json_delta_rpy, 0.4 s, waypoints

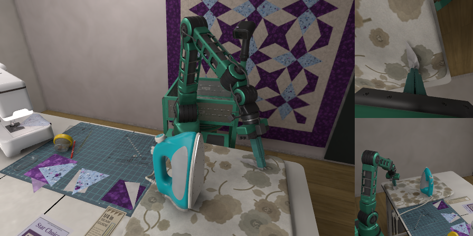R 666 306 39, 29 32 -90, -74 67 0, 2. Camera 1387 133 575, -87 -19 -45, -21 98 -1

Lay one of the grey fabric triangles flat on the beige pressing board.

{"arm": {"position": {"x": 0.3, "y": -0.3, "z": -1.2}, "rotation": {"roll": -0.1, "pitch": 0.0, "yaw": -0.2}, "grip": 0.23}}
